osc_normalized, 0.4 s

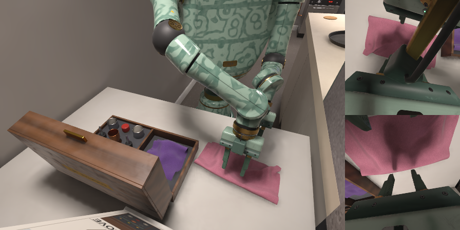R 538 -91 60, 26 -18 -95, 59 81 1, 46. L 448 -16 68, 41 -31 -86, -59 -81 1, 46. Base. Camera 881 -286 584, -77 4 -64, 9 100 -5

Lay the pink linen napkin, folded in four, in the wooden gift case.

[0.018, -0.003, -0.122, 0.000, 0.000, 0.000, 0.17, 0.000, 0.000, 0.000, 0.000, 0.000, 0.000, 0.17, 0.000, 0.000, 0.000]
